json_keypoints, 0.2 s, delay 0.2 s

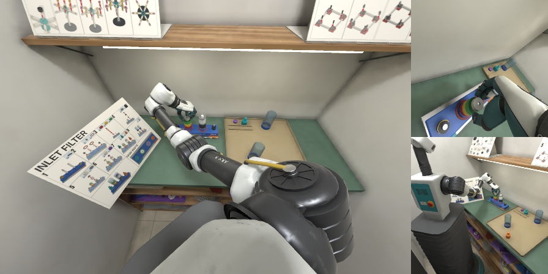R 584 -330 130, 0 1 -100, -17 -99 -1, 35, tips 11 21 123, 24 72 125, 6 72 125, -10 41 58, -22 39 53. Base. Head -38 50. Camera 61 -50 669, 49 -39 -78, -62 -79 1
{"arm": {"points": [584.0, -331.0, 250.2, 588.6, -303.0, 130.3, 579.2, -357.6, 130.0], "thumb": [10.5, 21.2, 123.4], "index": [24.2, 71.8, 124.7], "middle": [6.2, 71.5, 125.0], "ring": [-9.9, 40.8, 58.2], "little": [-21.6, 39.5, 52.8]}, "base": [0.0, 0.0, 0.000], "head": [-0.664, 0.872]}

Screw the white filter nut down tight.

{"arm": {"points": [582.8, -331.3, 250.9, 573.4, -305.5, 131.0, 592.4, -356.1, 130.8], "thumb": [15.0, 22.1, 124.0], "index": [24.0, 71.0, 125.7], "middle": [6.3, 72.2, 125.0], "ring": [-9.9, 40.5, 63.1], "little": [-21.4, 40.2, 58.2]}, "base": [0.1, 0.0, 0.000]}
